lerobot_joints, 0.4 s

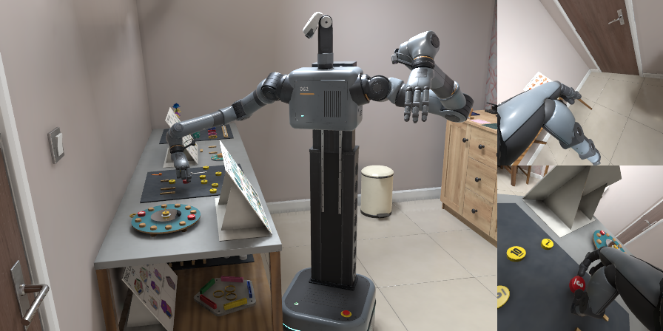R joints -40 51 37 90 100 -76 -82, 228 -615 55, 0 0 -100, 76 65 0, 13, tips 16 25 109, 26 65 109, 6 45 65, -13 42 56. L joints 13 75 24 128 76 -99 33, 477 374 451, 0 0 -100, -100 0 0, 96, tips 17 13 122, 29 -106 123, 6 -107 125, -18 -107 121. Torso joints 722. Base. Camera 1896 460 736, -87 -39 -30, -39 92 -5
{"right_j1.pos": -40.0, "right_j2.pos": 50.6, "right_j3.pos": 36.6, "right_j4.pos": 89.5, "right_j5.pos": 100.0, "right_j6.pos": -75.9, "right_j7.pos": -81.7, "right_grip.pos": 14, "right_thumb_x.pos": 15.8, "right_thumb_y.pos": 24.9, "right_thumb_z.pos": 108.6, "right_index_x.pos": 25.6, "right_index_y.pos": 64.8, "right_index_z.pos": 109.2, "right_middle_x.pos": 5.6, "right_middle_y.pos": 44.5, "right_middle_z.pos": 64.5, "right_ring_x.pos": -13.5, "right_ring_y.pos": 42.0, "right_ring_z.pos": 56.4, "left_j1.pos": 13.2, "left_j2.pos": 74.5, "left_j3.pos": 24.2, "left_j4.pos": 127.5, "left_j5.pos": 76.5, "left_j6.pos": -98.8, "left_j7.pos": 33.4, "left_grip.pos": 100, "left_thumb_x.pos": 16.8, "left_thumb_y.pos": 12.6, "left_thumb_z.pos": 122.0, "left_index_x.pos": 29.1, "left_index_y.pos": -106.0, "left_index_z.pos": 123.5, "left_middle_x.pos": 5.6, "left_middle_y.pos": -106.9, "left_middle_z.pos": 124.6, "left_ring_x.pos": -18.0, "left_ring_y.pos": -107.0, "left_ring_z.pos": 121.0, "t1.pos": 721.7, "forward.pos": 0.0, "left.pos": 0.0, "turn_left.pos": 0.0}

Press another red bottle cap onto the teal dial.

{"right_j1.pos": -32.7, "right_j2.pos": 53.2, "right_j3.pos": 26.3, "right_j4.pos": 97.1, "right_j5.pos": 89.7, "right_j6.pos": -60.1, "right_j7.pos": -54.2, "right_grip.pos": 0, "right_thumb_x.pos": 20.2, "right_thumb_y.pos": 44.9, "right_thumb_z.pos": 99.0, "right_index_x.pos": 23.6, "right_index_y.pos": 46.2, "right_index_z.pos": 98.3, "right_middle_x.pos": 5.6, "right_middle_y.pos": 45.5, "right_middle_z.pos": 63.5, "right_ring_x.pos": -13.5, "right_ring_y.pos": 43.0, "right_ring_z.pos": 56.4, "left_j1.pos": 13.3, "left_j2.pos": 74.6, "left_j3.pos": 24.3, "left_j4.pos": 127.4, "left_j5.pos": 76.6, "left_j6.pos": -98.9, "left_j7.pos": 33.4, "left_grip.pos": 100, "left_thumb_x.pos": 16.8, "left_thumb_y.pos": 12.6, "left_thumb_z.pos": 122.0, "left_index_x.pos": 29.1, "left_index_y.pos": -106.0, "left_index_z.pos": 123.5, "left_middle_x.pos": 5.6, "left_middle_y.pos": -106.9, "left_middle_z.pos": 124.6, "left_ring_x.pos": -18.0, "left_ring_y.pos": -107.0, "left_ring_z.pos": 121.0, "t1.pos": 720.6, "forward.pos": -0.1, "left.pos": 0.0, "turn_left.pos": 0.0}
